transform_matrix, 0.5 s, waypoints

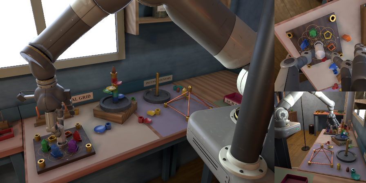R 354 572 96, 10 -2 -100, 98 -15 10, 25, tips 0 -26 176, 30 107 171, 0 22 178, -30 96 176. Camera -316 446 519, 88 -23 -42, -25 -97 -1
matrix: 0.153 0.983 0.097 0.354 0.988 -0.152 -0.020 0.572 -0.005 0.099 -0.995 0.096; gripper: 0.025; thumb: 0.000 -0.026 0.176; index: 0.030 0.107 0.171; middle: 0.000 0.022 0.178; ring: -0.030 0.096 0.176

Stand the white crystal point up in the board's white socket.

matrix: 0.155 0.984 0.086 0.354 0.988 -0.154 -0.026 0.572 -0.012 0.089 -0.996 0.074; gripper: 0.010; thumb: 0.000 -0.018 0.173; index: 0.030 0.108 0.171; middle: 0.000 0.010 0.174; ring: -0.030 0.095 0.176
